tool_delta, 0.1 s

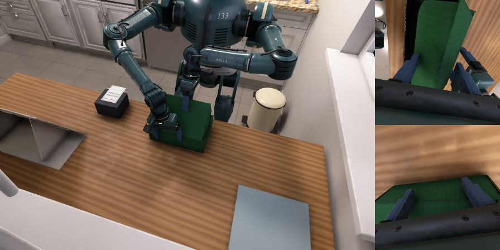R -58 754 595, 19 98 -5, -94 20 28, 90. L 18 650 685, -8 96 -25, -28 -26 -92, 68. Base. Camera 1621, 2 75 66, 100 -3 0

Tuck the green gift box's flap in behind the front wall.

R500500500500500500500 L500499510499500500499 B500500500
